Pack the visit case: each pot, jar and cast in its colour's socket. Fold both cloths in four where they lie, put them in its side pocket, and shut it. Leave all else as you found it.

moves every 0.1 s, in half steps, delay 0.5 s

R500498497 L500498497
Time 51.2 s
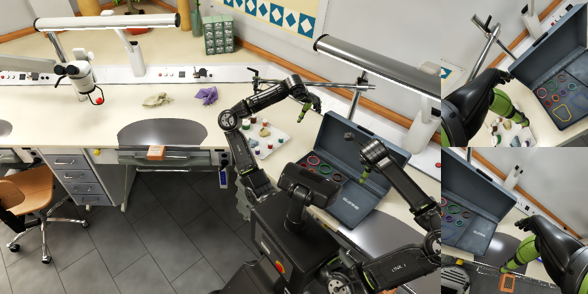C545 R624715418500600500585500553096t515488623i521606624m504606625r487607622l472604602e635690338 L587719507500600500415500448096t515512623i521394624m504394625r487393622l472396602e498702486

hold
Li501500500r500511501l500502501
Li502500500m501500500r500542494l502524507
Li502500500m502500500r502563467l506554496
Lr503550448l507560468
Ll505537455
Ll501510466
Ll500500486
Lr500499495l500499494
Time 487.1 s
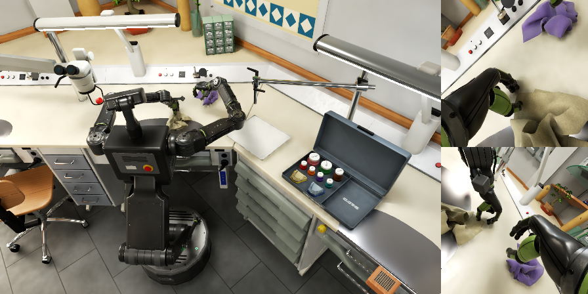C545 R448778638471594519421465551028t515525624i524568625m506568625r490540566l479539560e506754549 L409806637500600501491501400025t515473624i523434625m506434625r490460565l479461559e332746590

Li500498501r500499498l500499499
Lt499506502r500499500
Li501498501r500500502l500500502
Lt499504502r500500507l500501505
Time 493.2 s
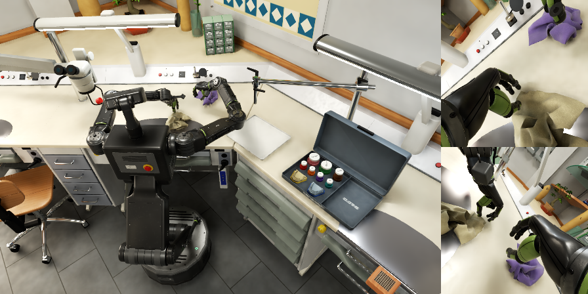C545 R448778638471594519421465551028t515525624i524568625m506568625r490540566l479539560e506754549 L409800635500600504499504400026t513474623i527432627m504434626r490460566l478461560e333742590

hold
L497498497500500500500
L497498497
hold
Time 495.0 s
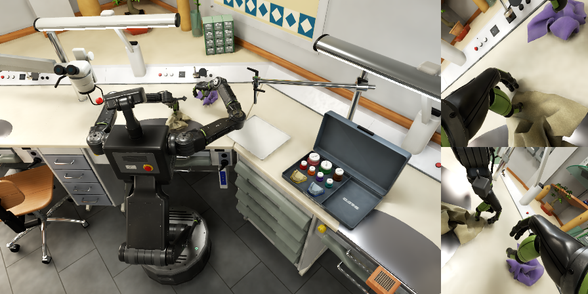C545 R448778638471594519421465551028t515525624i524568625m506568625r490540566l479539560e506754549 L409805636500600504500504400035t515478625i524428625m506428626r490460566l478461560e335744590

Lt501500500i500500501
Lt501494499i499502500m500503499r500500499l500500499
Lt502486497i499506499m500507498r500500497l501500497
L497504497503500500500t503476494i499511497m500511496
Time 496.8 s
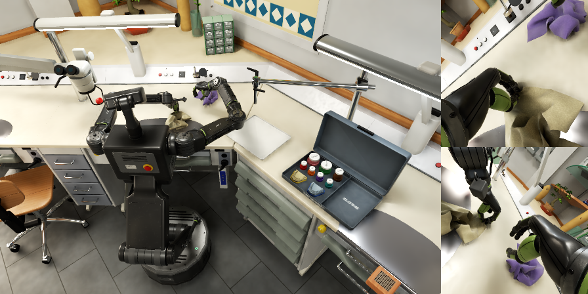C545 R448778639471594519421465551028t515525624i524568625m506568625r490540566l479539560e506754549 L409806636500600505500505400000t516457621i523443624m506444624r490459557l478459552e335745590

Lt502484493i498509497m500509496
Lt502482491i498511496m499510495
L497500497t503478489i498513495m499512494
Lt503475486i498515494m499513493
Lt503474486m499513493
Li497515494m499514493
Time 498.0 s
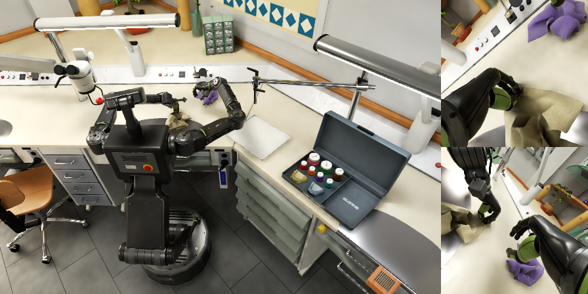C545 R448778638471594519421465551028t515525624i524568625m506568625r490540566l479539560e506754549 L409806636500600506500506400000t517455621i525444625m502450622r490457556l478458551e334745590

hold
hold
hold
hold
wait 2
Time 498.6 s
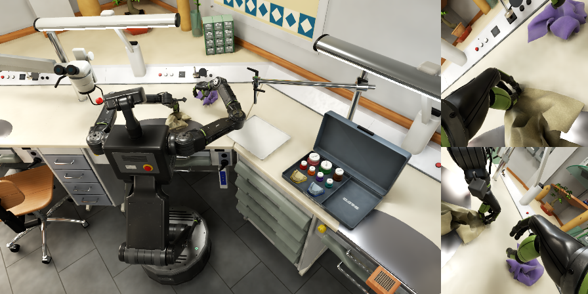C545 R448778638471594519421465551028t515525624i524568625m506568625r490540566l479539560e506754549 L409806636500600506500506400000t518454621i526444625m502451622r490457556l478458551e334745590

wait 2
L499498499
L498494496
L498488496
L498480496i494517493
L497478495
L497480495i495518492
L497480495t502477487i497520492
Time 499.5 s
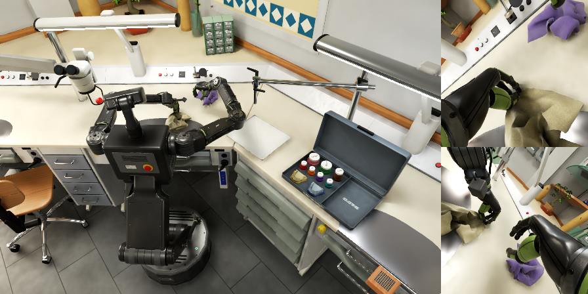C545 R448779639471594519421465551028t515525624i524568625m506568625r490540566l479539560e506754549 L409806636500600506500506400000t518454621i526443625m502451622r490457556l478458551e334745590

L498480496
L498478496i495519492
L498480496t501476486
L498484496t502479488i493519492m501505498
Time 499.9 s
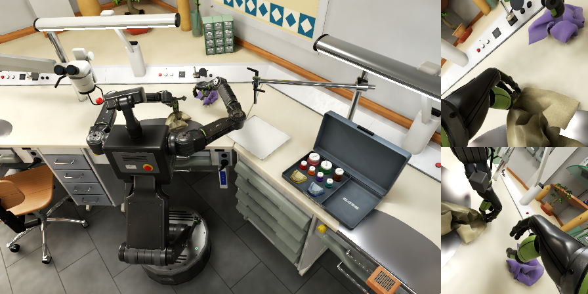C545 R448778638471594519421465551028t515525624i524568625m506568625r490540566l479539560e506754549 L409802635500600506500506400000t517452620i523442626m502452622r490457556l478458551e334743590

L497490497t502480488
hold
Lt499479487i491521491m499509495
hold
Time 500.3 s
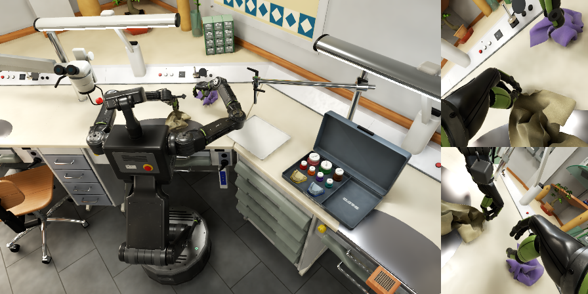C545 R448778639471594519421465551028t515525624i524568625m506568625r490540566l479539560e506754549 L409798635500600506500506400000t517448619i525442626m504456619r490457556l478458551e334741590

hold
Lt500479488i489519492m500506496
hold
hold
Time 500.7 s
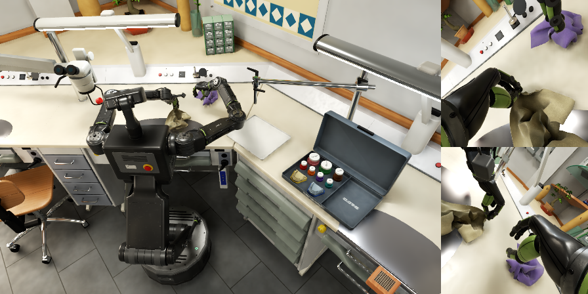C545 R448778639471594519421465551028t515525624i524568625m506568625r490540566l479539560e506754549 L409797635500600506500506400000t521448620i530442626m506454621r490457556l478458551e333740590

Li493522490
Li493523490
hold
hold
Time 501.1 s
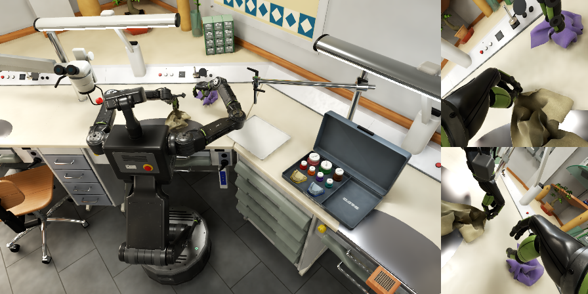C545 R448778638471594519421465551028t515525624i524568625m506568625r490540566l479539560e506754549 L409797635500600506500506400000t518446619i527441627m505456620r490457556l478458551e333740590

Li489521491
hold
Lm499508496
hold
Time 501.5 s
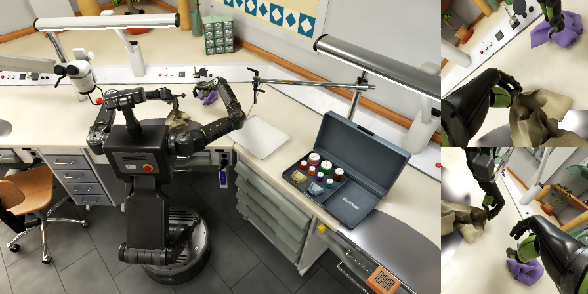C545 R448778638471594519421465551028t515525624i524568625m506568625r490540566l479539560e506754549 L409797635500600506500506400000t520446619i531442626m505456621r490457556l478458551e334740590

Lt499480487
Lt499479487
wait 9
Lm499509494
hold
hold
hold
hold
hold
hold
hold
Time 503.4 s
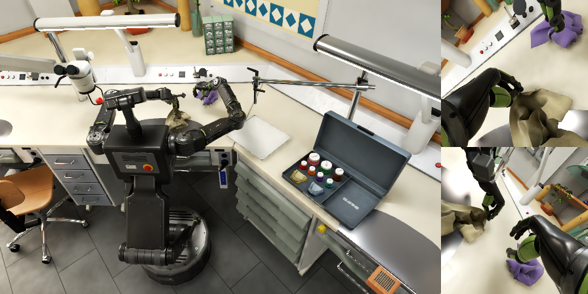C545 R448778638471594519421465551028t515525624i524568625m506568625r490540566l479539560e506754549 L409797635500600506500506400000t520446619i532443626m505457620r490457556l478458551e333740590

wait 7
R497496497496500502500 L496490496501500499500
R494496497492502503500 L493480496501502496500
R491494498486502506500 L488466495501504493500e479482497
R491494498482502508500i500501500m500501500 L487458494502504491500e474478496
R491494498482504508500 L484454494502504491500e470478495
R491492498481504510500t500499500 L487452494502506491500e470482495
R491494498479504511500 L487454494502506491500
R489496498479506511500 L486454495501504490500
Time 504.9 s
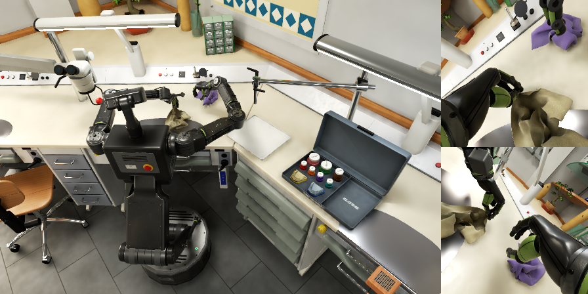C545 R448778638469594514423466554028t515525624i524568625m506568625r490540566l479539560e505754550 L408794634503600506498506400000t520446619i531443626m505457620r490457556l478458551e331738590

R486496498477510514500 L484456494501504490500
R484494497476510518500 L484454494502506491500
R486494498476512518500 L484454494502506491500
R486494498476512518500t500499500i500501500m500501500 L487454494501506490500
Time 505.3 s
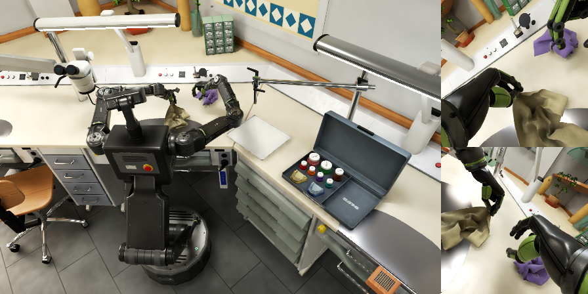C545 R446777638462592500427469561029t515525624i524569625m506569625r490540566l479539560e502753553 L406784633509599508495509400000t520446619i531443626m505457620r490457556l478458551e324734589

R483496498476512518500 L486450495502508489500
R481496497474512520500 L484446499502510486500e462490488
R484496497474514520500 L483446498502512483500m500507496e461492487
R484496497476514518500 L483446498502512483500e461498487
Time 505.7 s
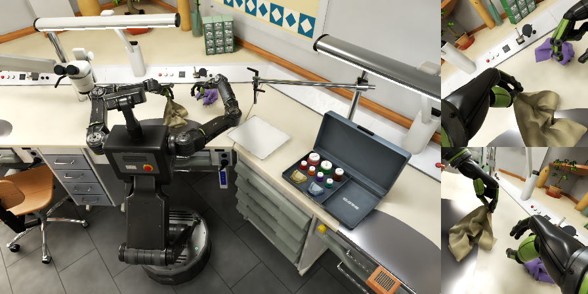C545 R443776637451586488435473571029t515525624i524569625m506569625r490540566l479539560e501754555 L403774633517598509492510401000t520446619i531443626m505457620r490457556l478458551e317732587

R484496497476512518500 L484446499502512483500e465500488
R484496497477512520500t500499500i500501500m500501500 L484444499502512483500
R484498497477512520500 L483446501502512483500
R484498494476512518500 L483448501502512483500
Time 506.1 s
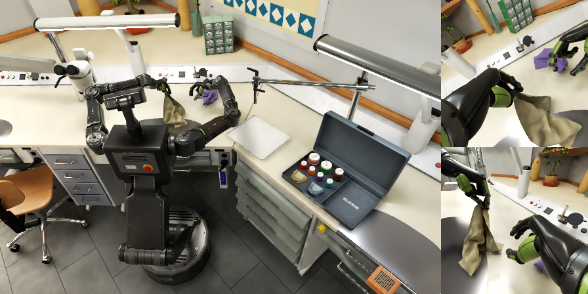C545 R439775637437574477446479581031t515524624i524570625m506570625r490540566l479539560e500756556 L401764632527596508486513402000t520446619i531443626m505457620r490457556l478458551e310730584

R483496495474514520500e503506497 L484446499502512483500
R484496494476512518500e503506497 L484446499502512483500
R488496495482508514500 L484446499503512484500
R493498496489506509500 L484446499503512484500
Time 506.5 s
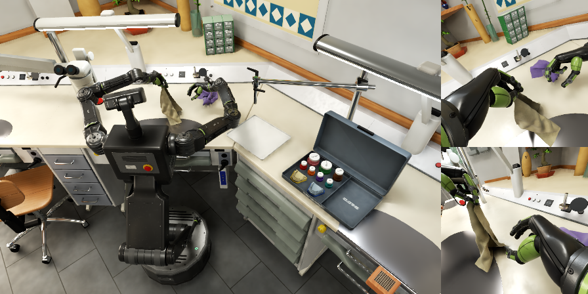C545 R436775636425560471456488589032t515523624i524571625m506571625r490540566l479539560e500758555 L398752632539592507479516404000t519446619i531444626m505457620r490457556l478458551e302730582

L484448499502512483500
L487450499502512483500
R499498499500500500500 L490460499502510486500e491500495
L493474499502506491500
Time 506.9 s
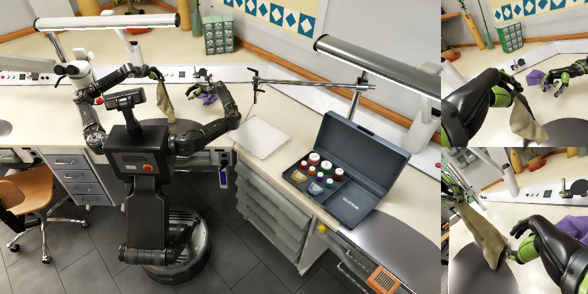C545 R433774635416545469464499593033t515523624i524571625m506571625r490540566l479539560e501760554 L396741633550586504473520406000t519446619i531444626m505457620r490457556l478458551e297731580

L496488499
hold
L500498497
hold
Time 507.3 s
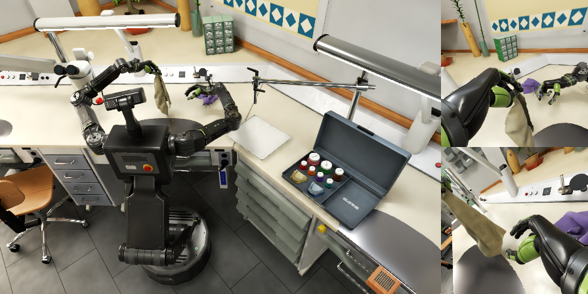C545 R432774635415542469466500594033t515523624i524571625m506571625r490540566l479539560e501760554 L394731633560580501467525409000t519446619i531444626m505457620r490457556l478458551e295732578

hold
hold
L498498496
hold
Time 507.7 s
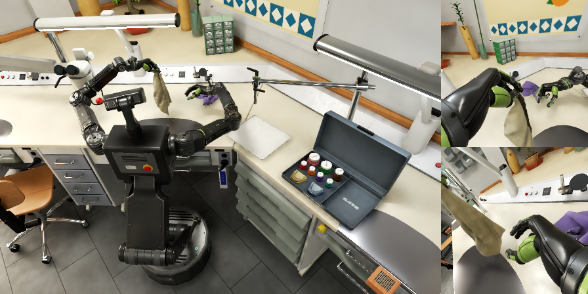C545 R432774635415542469466500594033t515523624i524571625m506571625r490540566l479539560e501760554 L394729633561579500467526409000t519446619i531444626m505457620r490457556l478458551e294731578

hold
L500498497
hold
hold
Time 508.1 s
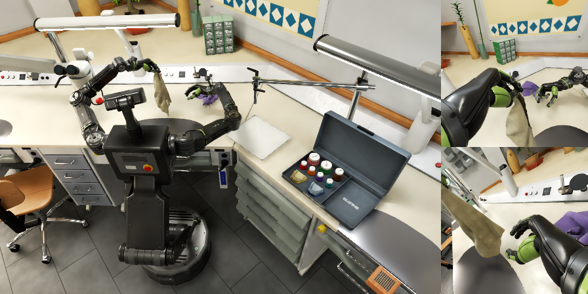C545 R432774635415542469466500594033t515523624i524571625m506571625r490540566l479539560e501760554 L394729633561579500467526409000t519446619i531444626m505457620r490457556l478458551e294731578

hold
hold
hold
hold
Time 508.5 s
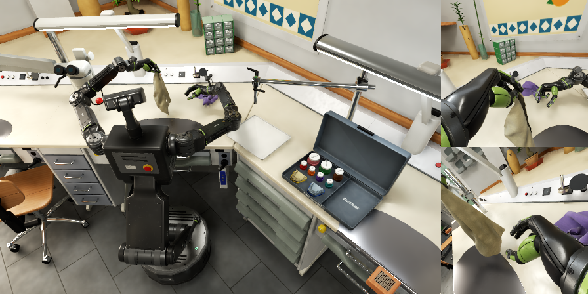C545 R432774635415542469466500594033t515523624i524571625m506571625r490540566l479539560e501760554 L394729633561579500467526409000t519446619i531444626m505457620r490457556l478458551e294731578

hold
hold
hold
hold
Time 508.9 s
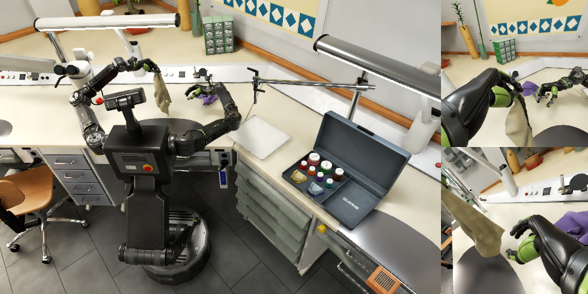C545 R432774635415542469466500594033t515523624i524571625m506571625r490540566l479539560e501760554 L394729633561579500467526409000t519446619i531444626m505457620r490457556l478458551e294731578

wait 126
L497496497513496498500
L497494497527490497500
L497492497534488495500
L499490499534488495500
L500494497531488495500
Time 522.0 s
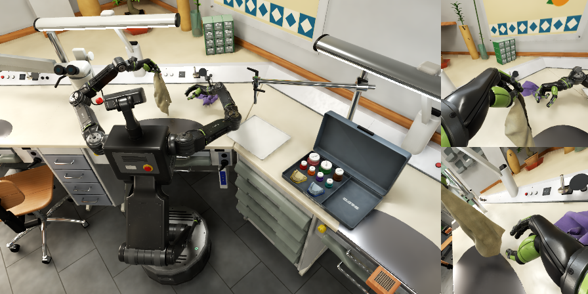C545 R432774635415542469466500594033t515523624i524571625m506571625r490540566l479539560e501760554 L394729633561579500467526409000t519446619i531444626m505457620r490457556l478458551e294731578

L500494497531488495500
L499494499534488495500
L500494500534488495500
L500494500534488495500
